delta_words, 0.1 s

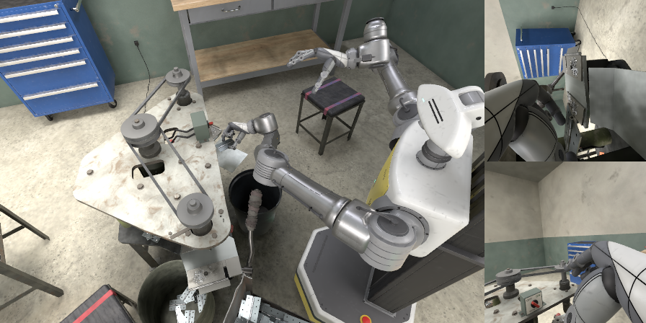R 180 535 793, -73 61 -30, -63 -43 64, 104, tips 9 -10 133, 25 112 135, 7 113 135, -11 113 131. L -123 929 865, -68 57 -45, 57 3 -82, 27, tips 14 -19 123, 18 -76 124, 7 -48 68, -12 -46 60. Camera 1634, -4 78 63, 100 5 0

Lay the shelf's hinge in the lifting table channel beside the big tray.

R left 1 up 5 near 1 L up 5 close 16t501486497i502515494m500500500
